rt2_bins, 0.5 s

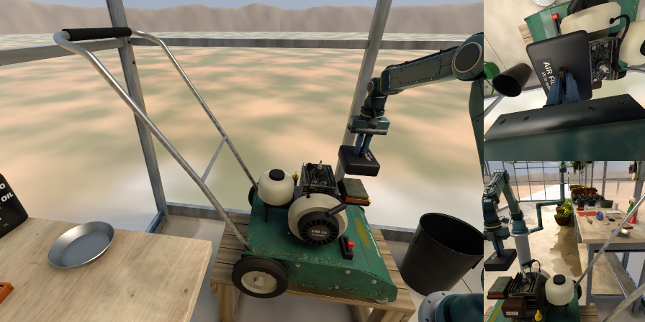R 432 -310 1004, 0 0 -100, 70 71 0, 9. Camera 93 447 1390, 70 -50 -51, -59 -81 0

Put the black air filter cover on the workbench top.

0 134 220 134 128 128 128 255
